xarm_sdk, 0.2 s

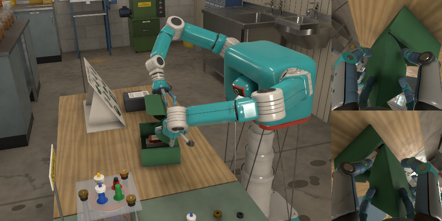R 494 -45 154, 3 65 -76, 4 76 65, 75, tips 0 -43 123, 43 0 123, 0 46 123, -43 0 123. L 534 177 149, -13 -75 -65, 25 61 -75, 72, tips 0 43 123, 43 0 123, 0 -43 123, -44 0 123. Base. Camera 875 1256 777, -26 -87 -43, -95 30 -3
right.set_servo_cartesian([493.6, -44.6, 153.5, 139.4, -0.2, 177.2])
right.set_gripper_position(505)
right.move_thumb(0.0, -42.7, 122.9)
right.move_index(42.8, 0.0, 123.5)
right.move_middle(0.0, 45.7, 123.2)
right.move_ring(-43.1, 0.0, 123.1)
left.set_servo_cartesian([534.5, 176.9, 148.8, -131.0, 6.2, 165.1])
left.set_gripper_position(484)
left.move_thumb(0.0, 42.5, 123.3)
left.move_index(42.8, 0.0, 123.3)
left.move_middle(0.0, -42.7, 123.3)
left.move_ring(-43.9, 0.0, 123.5)
base.move(0.0, 0.0, 0.0)

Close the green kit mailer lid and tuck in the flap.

right.set_servo_cartesian([502.4, -45.4, 141.9, 136.6, -5.6, 175.4])
right.set_gripper_position(489)
right.move_thumb(0.0, -42.0, 123.2)
right.move_index(41.8, 0.0, 123.1)
right.move_middle(0.0, 42.9, 122.2)
right.move_ring(-42.3, 0.0, 122.9)
left.set_servo_cartesian([541.6, 173.3, 138.6, -128.6, 0.5, 166.7])
left.move_thumb(0.0, 42.3, 123.3)
left.move_index(43.0, 0.0, 123.0)
left.move_middle(0.0, -42.6, 122.7)
left.move_ring(-42.9, 0.0, 123.6)
base.move(-0.1, 0.0, 0.0)
